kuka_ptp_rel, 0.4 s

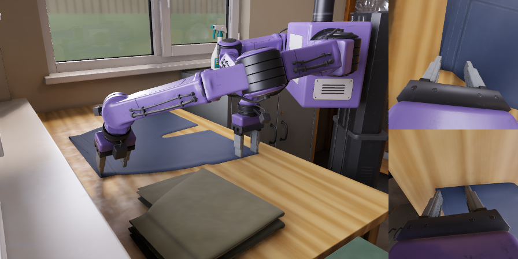R joints 86 -12 77 92 57 94 -52, 286 167 796, 0 0 -100, 78 63 0, 55. L joints 88 48 72 60 107 60 -68, 671 329 813, 32 -39 -87, -78 -63 0, 56. Torso joints 687. Base. Camera 354 1099 1188, 10 -94 -33, -99 -10 -2

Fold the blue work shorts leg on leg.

R: PTP_REL {A1 -0.26, A2 -0.03, A3 -0.27, A4 -0.19, A5 -0.09, A6 -0.28, A7 0.02}
L: PTP_REL {A1 -0.06, A2 -0.10, A3 0.02, A4 -0.19, A5 0.05, A6 0.06, A7 -0.11}
